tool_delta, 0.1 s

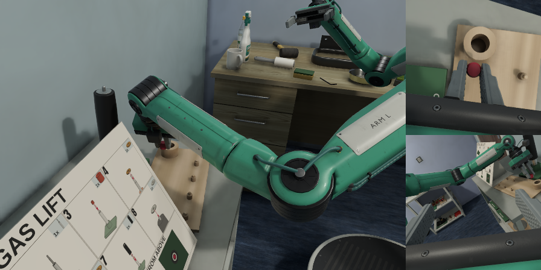R 341 201 1096, -48 7 -87, -82 31 48, 110. L -91 478 768, 8 88 47, 99 0 -16, 18. Camera 549, 2 50 86, 100 -4 0

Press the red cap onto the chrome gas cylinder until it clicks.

R500500500500500500500 L510496472508500486482
